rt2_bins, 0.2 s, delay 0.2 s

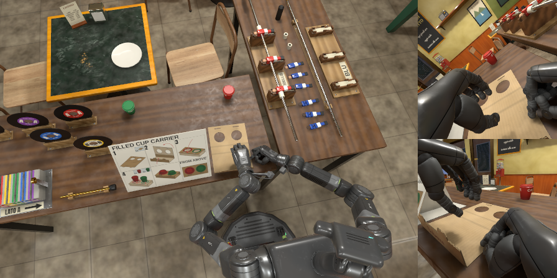R 478 33 11, 4 75 -66, 89 27 36, 0, tips 21 44 80, 17 47 124, 6 43 75, -10 40 66, -22 39 60. L 489 89 82, 40 -2 -92, -92 4 -40, 36, tips 16 -22 125, 21 -73 126, 4 -72 125, -12 -72 122, -28 -75 109. Base. Camera 120 331 1357, 35 -7 -93, -19 -98 1

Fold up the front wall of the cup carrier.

0 133 128 136 128 128 115 255 128 128 128 129 126 127 128 128 128 128 128 128 128 128 128 159 127 124 128 151 128 144 127 130 128 128 125 128 128 126 128 128 126 128 128 126 128 128 128 128
